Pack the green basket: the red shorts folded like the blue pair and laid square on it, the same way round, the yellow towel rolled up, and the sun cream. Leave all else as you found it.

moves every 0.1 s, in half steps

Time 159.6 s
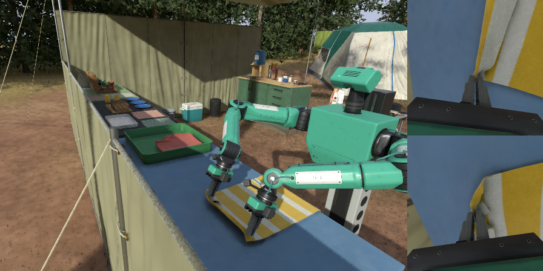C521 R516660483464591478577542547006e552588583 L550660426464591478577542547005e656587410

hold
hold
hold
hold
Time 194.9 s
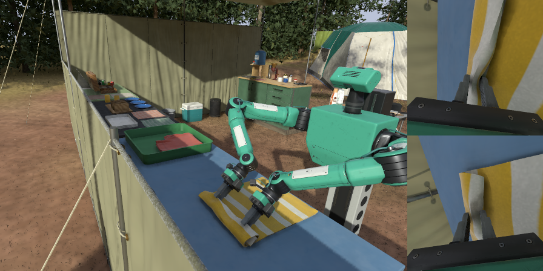C521 R524664485435564460555577533020e552586588 L549665443434564460555577533022e651584415

R524474514 L526476515
R527470518501500498507 L528472516501500498506
R518472512508500488500 L516472508508498488500
R505478503516500477513 L502476501514498476506e501466510
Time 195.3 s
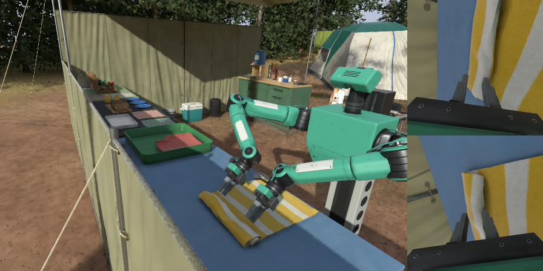C521 R528659488439570463559572536033e553582592 L553659445439570462559572536034e653580414

R498480496520500470500 L493478496518500469500e496468514
R496482495518500469504 L492482497520500470504e495480511
R494484494518500469500 L493484496520500470500
R493488496518500469504 L492488494520500470503
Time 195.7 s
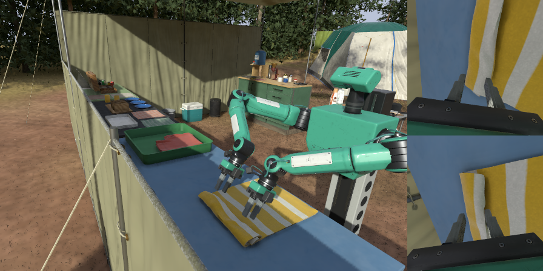C521 R526656486457586474574550545041e554576588 L551656444457586474574551545041e652575417

R492494494518500469500e503500466 L490494493520500470500
R492500494520500470500 L488498492518500469503
R489500491520500470500 L488502492518500469500
R487502491518500469505 L485502490520500470500
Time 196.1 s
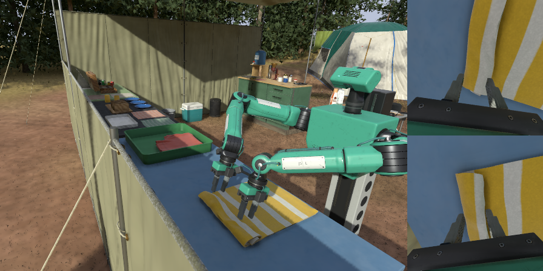C521 R524656485479597488583525550046e555577581 L548656442479597487583525550044e647579420

R483502489518500469500 L482504491520500470500
R482504488519500472500 L479504488517500471504
R478506486519500472500 L478506486517500471500
R477508487517500471500 L477506484517500471500
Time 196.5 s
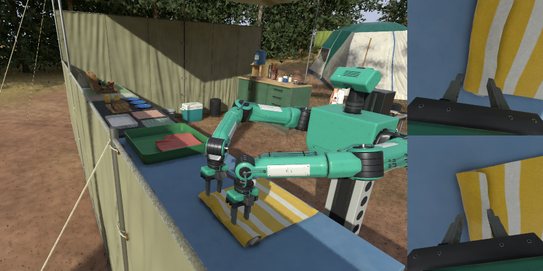C521 R519657482502600501586498552046e556585567 L543657439502600501586498552048e637589429

R483508489513500477500 L482506488514500478500
R488506492510500485504 L490504493510500485500
L499500497
R502498501501500498500
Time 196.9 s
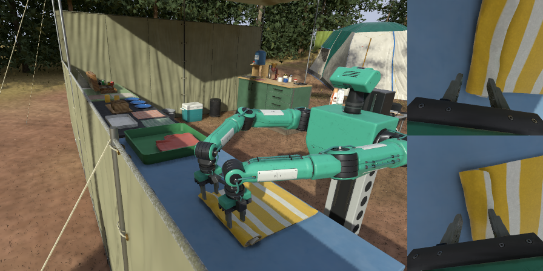C521 R517658480512599507585486551050e560591555 L540658437511599507585486551048e627597443

R503496502500500500497 L504498501498500499500
L504498501
hold
hold
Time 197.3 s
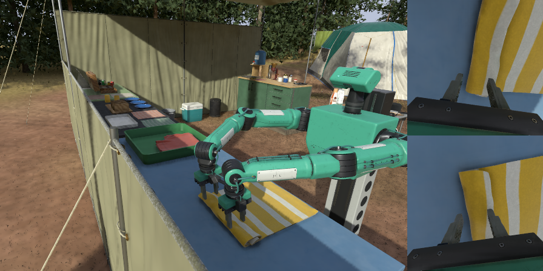C521 R517658480513599507585486551047e560591555 L540658437512599507585486551048e626597445

R502498501
hold
hold
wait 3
R505496503 L509498501
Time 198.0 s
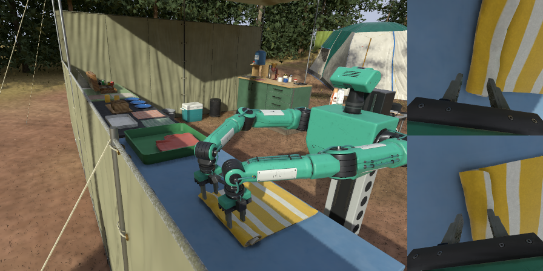C521 R517658480512599507585486551047e560591554 L540658437512599507585486551048e626597445

hold
hold
R503498499
hold
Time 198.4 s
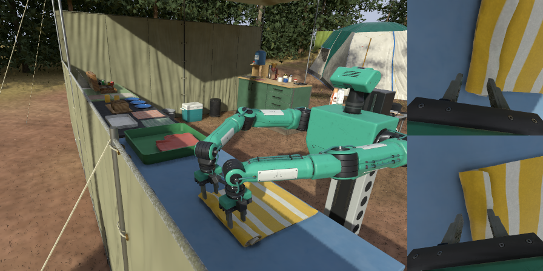C521 R517658480512599507585486551047e560591555 L540658437512599507585486551048e627597443

R504500501 L505500503
R503508502 L505506503
R502516501 L506516502
R500526500 L506526502
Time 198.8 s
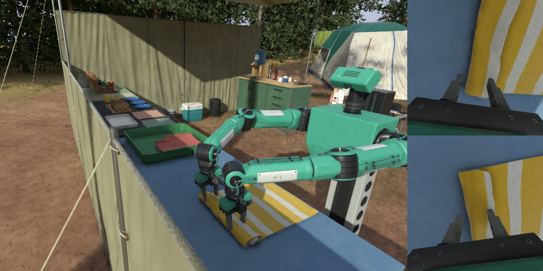C521 R517661480512599507585486551047e560592555 L540661438512599507585486551048e627598443

R498532499 L506532502
R498536499 L505536503e496520507
R501534498501500503500 L505534503502498501500e497520512
R501526498 L506524502
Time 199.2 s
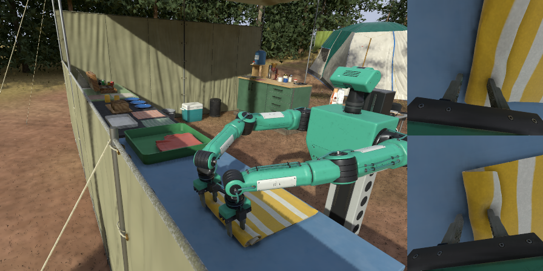C521 R516669480512599507585486551047e560597553 L541669438512599508584486552048e627601443

R502518501500500500495 L506516502500500500494
R505508503 L508508503
R507502504499500502493 L508502506499500502494
R508500506 L509500504
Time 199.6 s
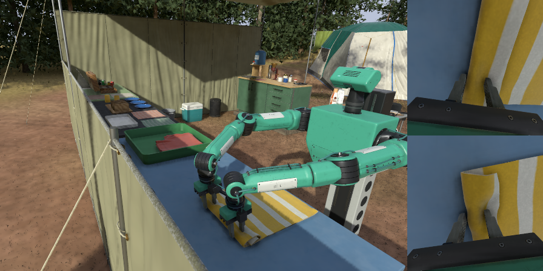C521 R517670480512599507585486551035e560598553 L541670439511599507585487552036e628602442

R507500504500500500493 L509500504500500500494
R508500506 L509500504
R508500506500500500493 L509500504500500500493
R508500506 L511498505
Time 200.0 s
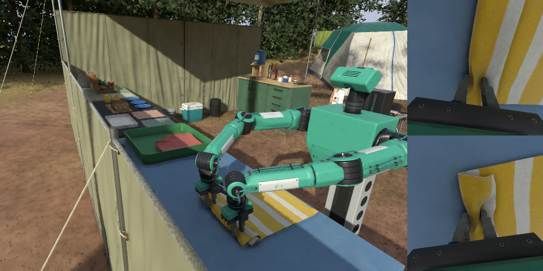C521 R518670481512599507585486551022e559597555 L543670439512599508585486552023e629601440

R508500506500500500494 L511498505500500500493
R508500506 L509500504
R508500506500500500493 L509500504500500500493
R508500506 L509498504
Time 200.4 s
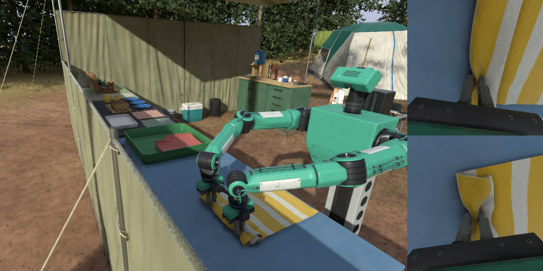C521 R519670481512599507585486551014e558596557 L544670440512599508585486551011e630600437

R508500506502500501493 L509498504500500500497
R508500506
R507502504500500500500 L506498502
R505502503
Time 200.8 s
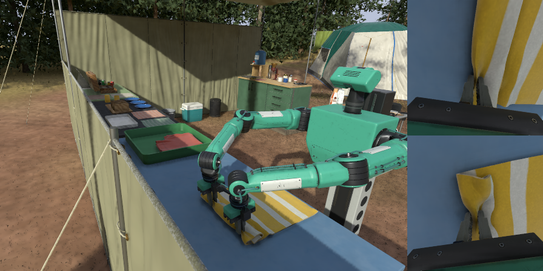C521 R520670482511599507585486551012e558596558 L545670440512599508585486551007e631599436

R505500503500500500495
R503500502
L503500502500500500495
hold
